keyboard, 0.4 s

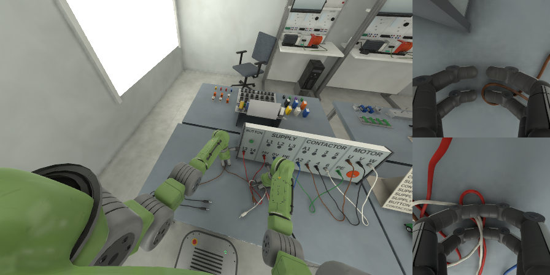R 338 805 296, -1 100 3, 100 0 6, 0, tips 18 -7 129, 18 4 129, -18 8 130, -18 -8 131. L 133 802 463, 23 97 1, 2 0 -100, 9, tips 19 13 131, 18 -12 131, -18 -13 130, -18 13 130. Base. Head 14 50. Camera 1654, 0 77 64, 100 0 0

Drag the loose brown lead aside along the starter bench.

L> x9 thumb 0 -7 -4 index 0 12 -7 middle 0 11 -6 ring 0 -11 -6
